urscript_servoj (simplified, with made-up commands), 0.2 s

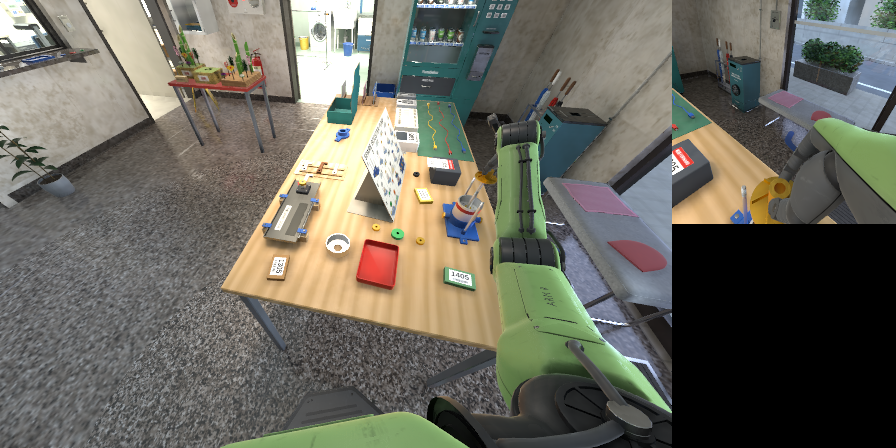R joints 52 38 62 -81 72, 648 -578 240, 44 2 -90, 5 -100 0, 9, tips 15 30 124, 15 62 125, 7 45 63, -10 43 55. Torso joints 719. Base. Head -8 48. Camera 128 -12 653, 66 -9 -74, -14 -99 0
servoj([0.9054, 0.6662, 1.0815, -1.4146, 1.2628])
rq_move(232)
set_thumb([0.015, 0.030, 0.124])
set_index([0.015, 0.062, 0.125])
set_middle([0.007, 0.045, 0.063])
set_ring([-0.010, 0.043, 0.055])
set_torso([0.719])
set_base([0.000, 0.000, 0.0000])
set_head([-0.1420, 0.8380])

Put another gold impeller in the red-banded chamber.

servoj([0.8753, 0.6666, 1.0905, -1.3902, 1.2809])
rq_move(255)
set_thumb([0.017, 0.049, 0.117])
set_index([0.018, 0.043, 0.118])
set_middle([0.007, 0.045, 0.062])
set_head([-0.1443, 0.8402])
